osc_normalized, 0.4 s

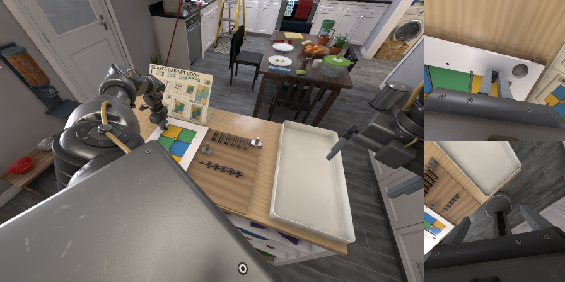R 456 -26 1305, 0 0 -100, 0 -100 0, 110. L 347 766 924, 1 0 -100, 88 48 1, 13. Base. Head 48 50. Camera 101 56 1616, 43 48 -76, 74 -67 0

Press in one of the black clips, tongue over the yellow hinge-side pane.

[0.000, 0.000, 0.000, 0.000, 0.000, 0.000, -1.00, -0.007, -0.008, 0.008, 0.003, 0.009, -0.011, 0.49, 0.000, 0.000, 0.000, 0.000, 0.000]
